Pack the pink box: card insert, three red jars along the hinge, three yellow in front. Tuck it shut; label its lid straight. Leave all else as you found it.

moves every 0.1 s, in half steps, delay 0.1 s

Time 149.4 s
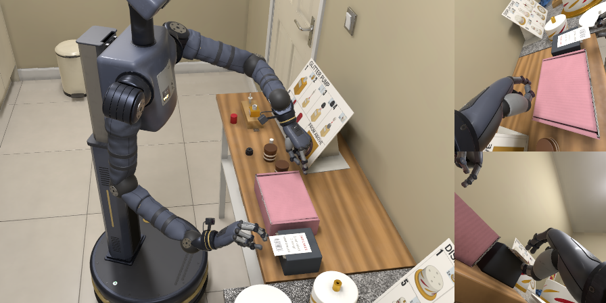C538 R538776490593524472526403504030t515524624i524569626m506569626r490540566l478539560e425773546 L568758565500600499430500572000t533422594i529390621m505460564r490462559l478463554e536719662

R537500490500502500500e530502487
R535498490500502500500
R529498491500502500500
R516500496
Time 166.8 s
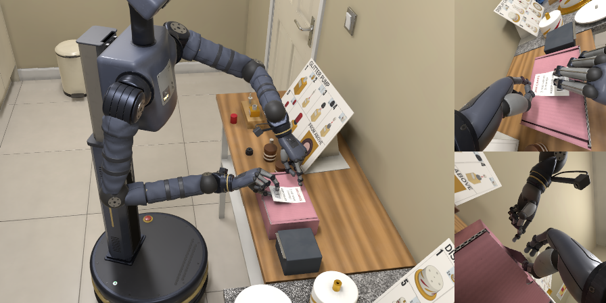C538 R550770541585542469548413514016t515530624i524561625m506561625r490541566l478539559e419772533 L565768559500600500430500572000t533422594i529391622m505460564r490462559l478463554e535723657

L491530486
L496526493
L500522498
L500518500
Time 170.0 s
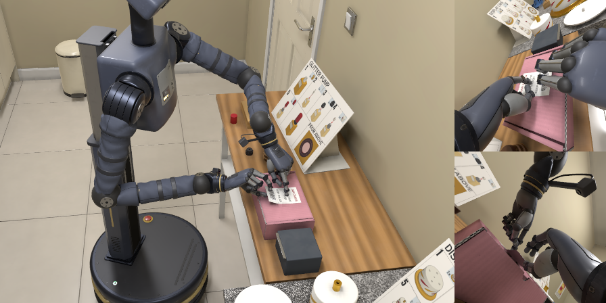C538 R543770540586542469547413514015t513532624i524561625m506561625r490541566l478539559e414770530 L554775556502600497431503572000t533422594i532390621m505460564r490462559l478463554e531731656

R465494489503500495500t502495501i500506501m501505500 Li493510504
R457486473506500488500t503488501i500513501m501513500 L499512504
R449476454508500482500i500512500 L495508503e506492490
R449466436508500480500e466456411 L484506500i495510503
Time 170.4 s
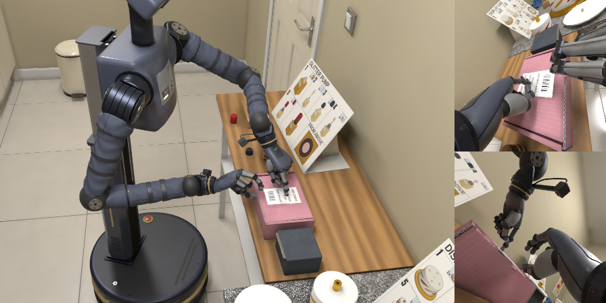C538 R534767535588537470542410512031t515524625i524570626m507570625r490541566l478539559e406767524 L554775556501600497431503572000t533422594i528390622m505460564r490462559l478463554e531731656

R454462424508502482500t500497500e467450417 L475506497i497509503
R459460417507502484500 L465508498505500503500i498509502
R464460420507502486500 L458510497i502508502
R472466432506500488500 L457510493i503508502
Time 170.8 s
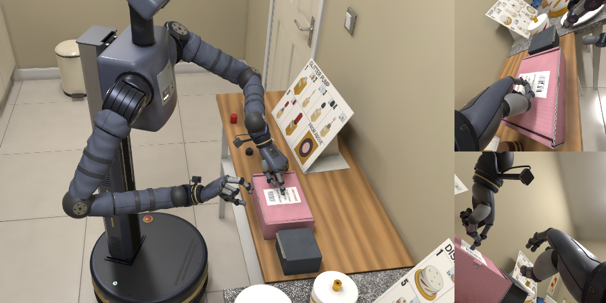C538 R525758519592527472530405506040t515520625i524574625m507574625r490541566l478539559e399756506 L549775555502600498430502571000t533422594i523392622m505460564r490462559l478463554e532731655

R483476451502500491500 L459510493i504506502
R492488473 L468510495
R498496490 L477512499i502504501
L484514502i502504501
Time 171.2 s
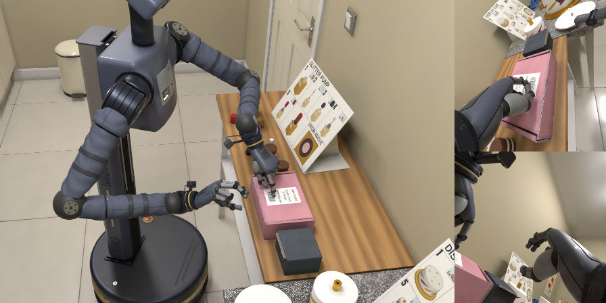C538 R521754510593523473525403504040t515519625i524574625m507574625r490541566l478539559e396749498 L542775554502600498430502571000t533422594i525393622m505460564r490462559l478463554e530733653

L490516500i503504501
hold
L494514499i504506502
hold
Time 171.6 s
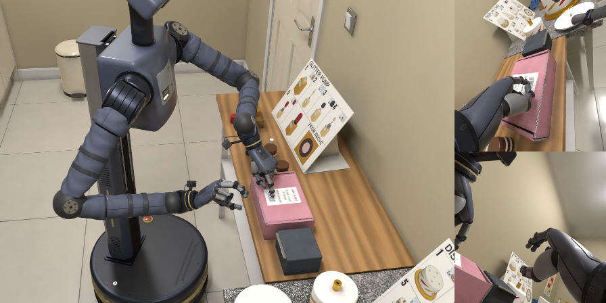C538 R521754511593523473525403504040t515519625i524574625m507574625r490541566l478539559e396749498 L541776554502600498430503571000t533422594i526390621m505460564r490462559l478463554e530733653

Li505506502
Li505506502
Li505506502
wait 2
R502502498
R501504496
hold
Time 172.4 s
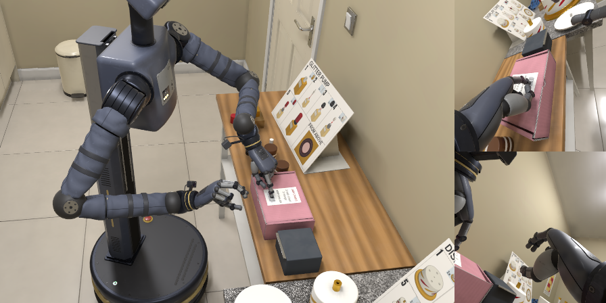C538 R521754510593523472525403504040t515519625i524574625m507574625r490541566l478539559e396749498 L541776554502600498430503571000t533422594i529390621m505460564r490462559l478463554e530734653

R502502498
Li503507502
hold
L496504501
L496486501
L496466501
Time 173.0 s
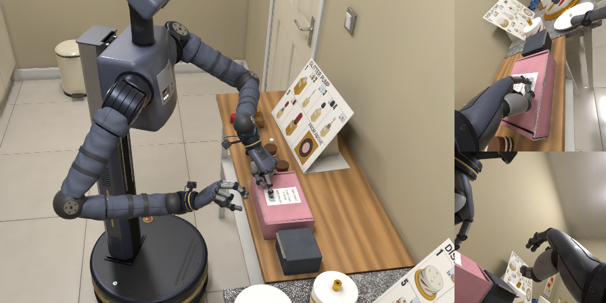C538 R522754510593523472525403504040t515519625i524574625m507574625r490541566l478539559e396749498 L540775554501600498430502571000t533422594i531392622m505460564r490462559l478463554e530734653

L497446503i499501501
L493434514i497495499e519466502
L486426528
L479430544i498496498
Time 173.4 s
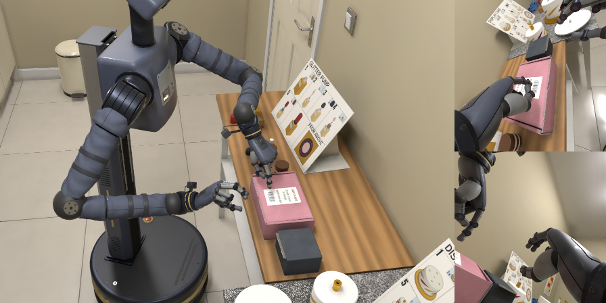C538 R522754510593523472525403504040t515519625i524574625m507574625r490541566l478539559e396749498 L539764555500600500430501572000t533422594i530393623m505460564r490462559l478463554e533729653

L474440559
L468452569
L465464573
L468476567
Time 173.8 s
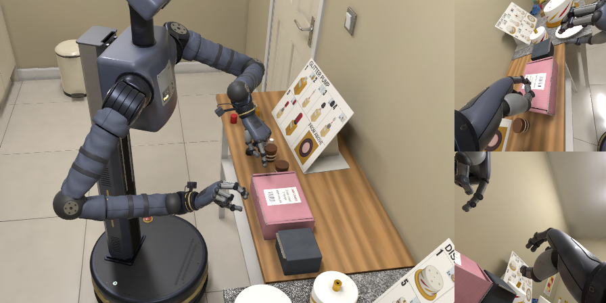C538 R522754510593523473525403504040t515519625i524574625m507574625r490541566l478539559e396749498 L533752568501600500430501572000t533422594i529390621m505460564r490462559l478463554e535724661

L475486553
L485492532
L495496513
L498500502
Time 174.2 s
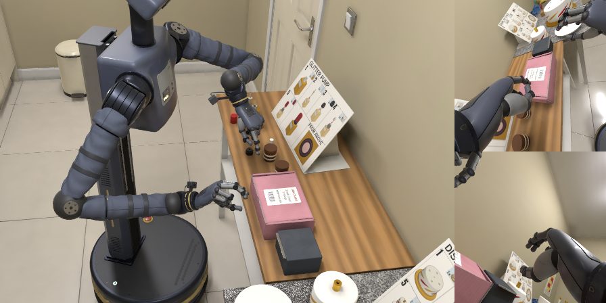C538 R522754510593523473525403504040t515519625i524574625m507574625r490541566l478539559e396749498 L528749578500600500430501572000t533422594i529390621m505460564r490462559l478463554e533723670

hold
hold
hold
hold
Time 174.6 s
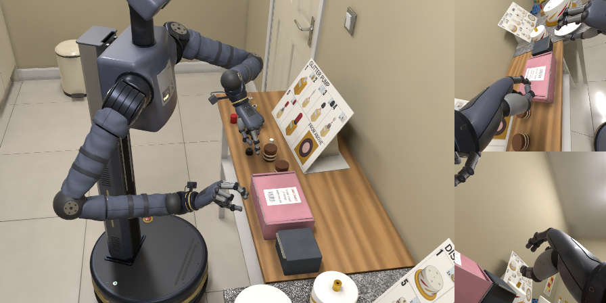C538 R522754510593523472525403504040t515519625i524574625m507574625r490541566l478539559e396749498 L528749578500600500430500572000t533422594i529390621m505460564r490462559l478463554e533723670

hold
hold
hold
hold
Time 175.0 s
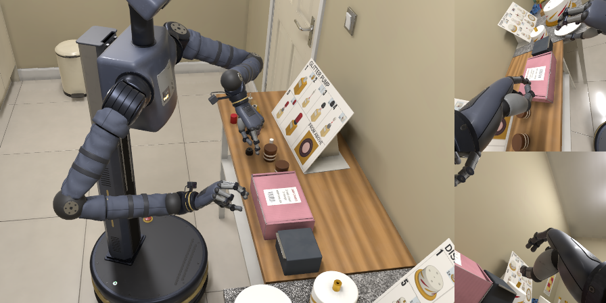C538 R522754510593523472525403504040t515519625i524574625m507574625r490541566l478539559e396749498 L528749578500600500430500572000t533422594i529390621m505460564r490462559l478463554e533723670

done
